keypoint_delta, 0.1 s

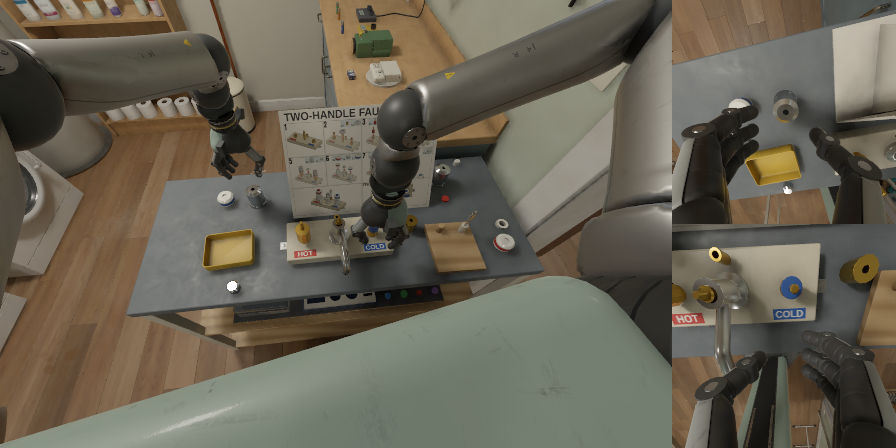R 97 537 296, 1 100 -3, 99 -1 14, 39, tips 0 -29 145, 23 28 147, 0 28 147, -23 28 147. L -249 530 501, 0 100 1, 98 0 -18, 58, tips 0 39 145, 23 -37 146, 0 -37 147, -23 -37 146. Base. Head -16 58. Camera 672, 0 85 53, 100 0 0

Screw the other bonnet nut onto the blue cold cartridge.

R537512521492500500511499501t500495500i500504500m500504500r500504500 L500500500495500501504500499t500500500i500500500m500500500r500500500 B500500500 E501500
